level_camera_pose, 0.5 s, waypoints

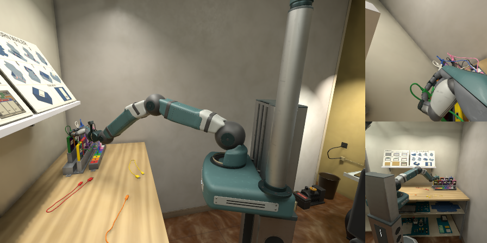R -624 279 959, -96 8 -25, -26 -4 97, 1, tips 18 35 106, 18 58 107, 6 45 63. Base. Camera 501, 1 20 98, 100 -3 0
R344570490404508475474496597001t500500500i500500500m500500500 B500500500

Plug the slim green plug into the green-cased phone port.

R340570494403507475475498597000t501506497i501494496m500499501 B499500500
